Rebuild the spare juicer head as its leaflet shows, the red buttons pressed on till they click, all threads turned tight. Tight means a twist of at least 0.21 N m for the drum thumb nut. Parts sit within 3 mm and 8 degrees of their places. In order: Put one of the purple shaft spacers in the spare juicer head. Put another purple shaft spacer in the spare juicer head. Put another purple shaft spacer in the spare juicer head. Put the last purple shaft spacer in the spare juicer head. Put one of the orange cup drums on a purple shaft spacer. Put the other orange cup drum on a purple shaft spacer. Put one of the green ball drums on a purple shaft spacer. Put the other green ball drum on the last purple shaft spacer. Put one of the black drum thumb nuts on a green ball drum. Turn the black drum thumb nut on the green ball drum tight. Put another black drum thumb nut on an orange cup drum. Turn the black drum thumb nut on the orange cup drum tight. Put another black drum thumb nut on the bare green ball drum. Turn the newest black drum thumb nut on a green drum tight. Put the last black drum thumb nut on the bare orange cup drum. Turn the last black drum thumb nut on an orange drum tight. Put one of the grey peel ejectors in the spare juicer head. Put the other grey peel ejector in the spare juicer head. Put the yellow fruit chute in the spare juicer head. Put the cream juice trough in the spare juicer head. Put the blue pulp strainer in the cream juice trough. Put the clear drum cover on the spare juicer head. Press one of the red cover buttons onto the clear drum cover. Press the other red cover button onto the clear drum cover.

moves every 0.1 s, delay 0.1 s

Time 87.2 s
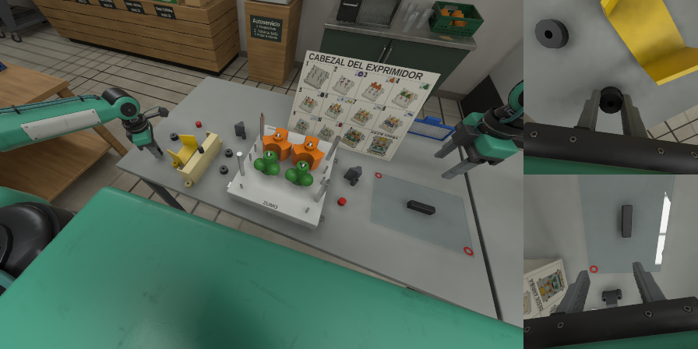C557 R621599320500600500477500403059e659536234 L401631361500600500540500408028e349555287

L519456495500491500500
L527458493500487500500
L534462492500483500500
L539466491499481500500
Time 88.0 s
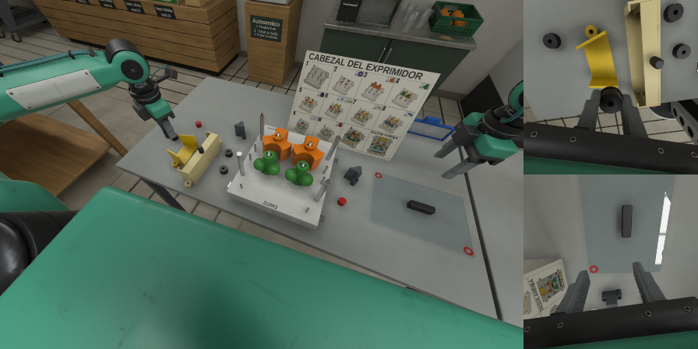C557 R621599320500600500477500403059e658535234 L432602355499600501580501440028e355548302

L549485488500476499500e524481536
L549487488500475499500e527480536
L549489487500475499500e530481536
L549490488500476499500e535480536
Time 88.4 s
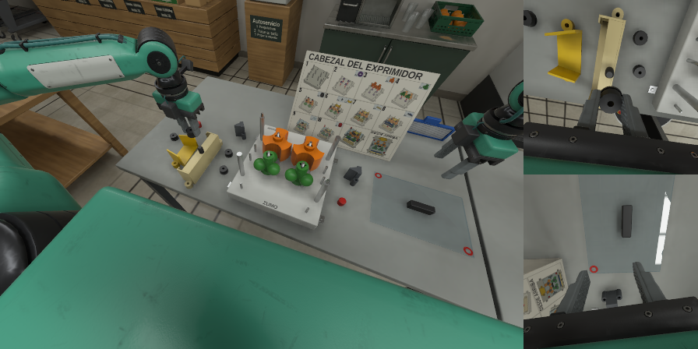C557 R621599320500600500477500403059e658536234 L453596350500600501596501473028e366539317

L551492488500475499500e538479536
L551494488500475499500e542481535
L550497488500475499500e544481532
L550499487500475499500
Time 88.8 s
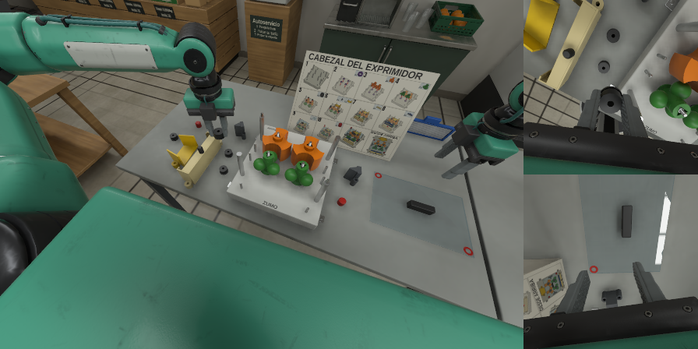C557 R621599319500600500477500403059e658535234 L475594345500600501600500510028e384530332

L550500488500475499500
L550502488500475499500
L547507488500476500500e552489522
L542510489500478499500
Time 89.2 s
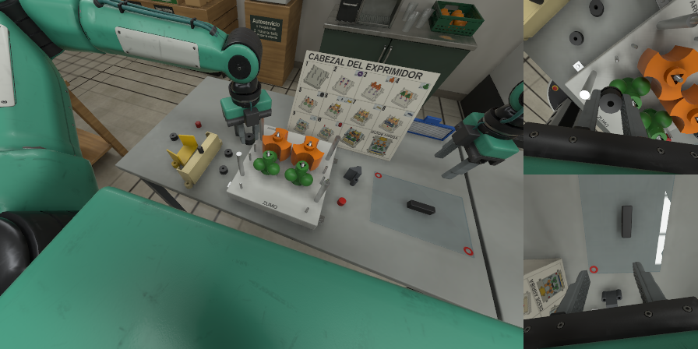C557 R621599319500600500477500403059e658535234 L497596340499600501589500545028e406524343

L531512493500484499500
L518513496500491499500
L507509498500496499500
hold
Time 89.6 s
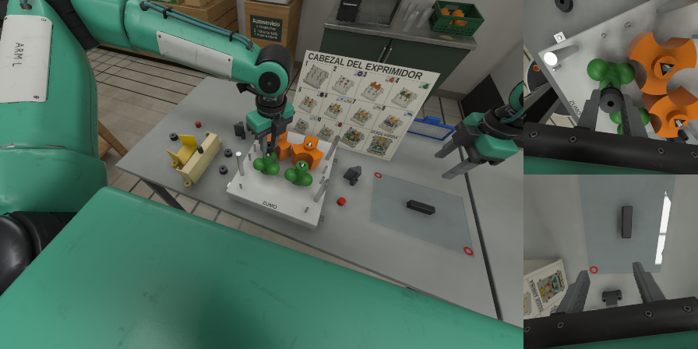C557 R621599319500600500477500403059e658535234 L507601338500600500581500559028e416525347

hold
hold
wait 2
L498499499
L497500499
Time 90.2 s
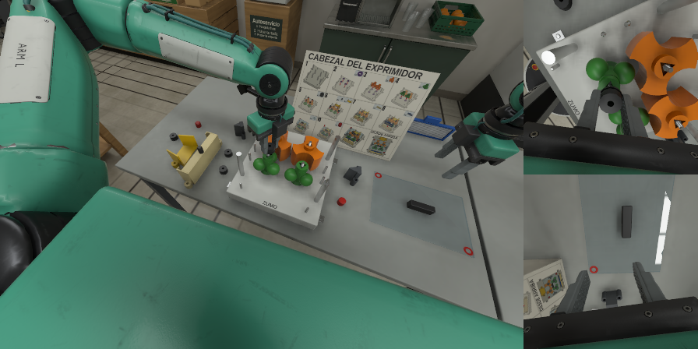C557 R621599319500600500477500403059e658535234 L506601338500600500581500559028e416525347

hold
hold
hold
L499503500
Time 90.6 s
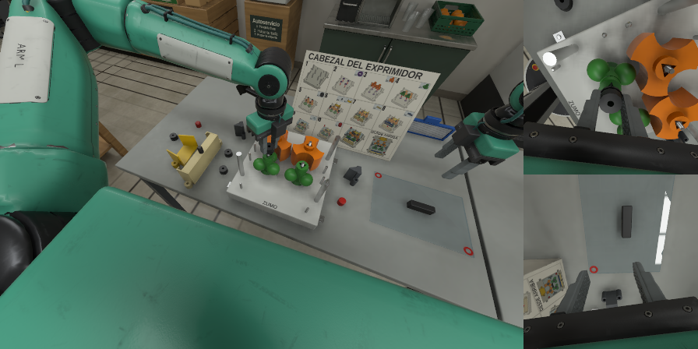C557 R621599319500600500477500403059e658535234 L506601338500600501581500559028e416525347

L498507500501499500500
L498509500
L499509499
L499506499
